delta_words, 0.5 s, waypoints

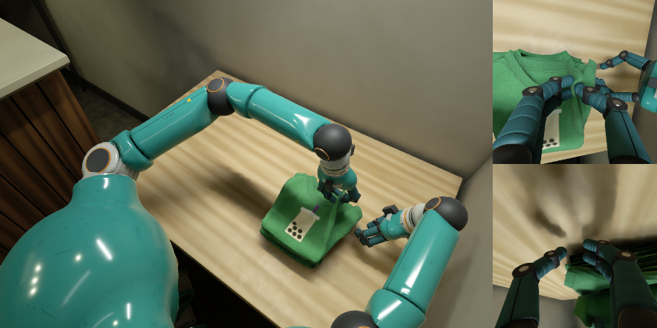R 308 738 360, -31 90 31, -77 -4 -64, 24, tips 0 -21 146, 12 20 147, -12 20 146. L 225 650 408, 29 95 7, 77 -19 -61, 0, tips 0 7 144, 12 -8 146, -12 -9 146. Base. Camera 1578, -1 78 62, 100 2 0

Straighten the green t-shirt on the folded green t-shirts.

R left 4 down 2 away 5 tipaway 1 ccw 1 tipleft 1 open 1t500500500i500499500m500499500 L left 14 up 4 away 1 tipright 4t500493497i500507497m500505497
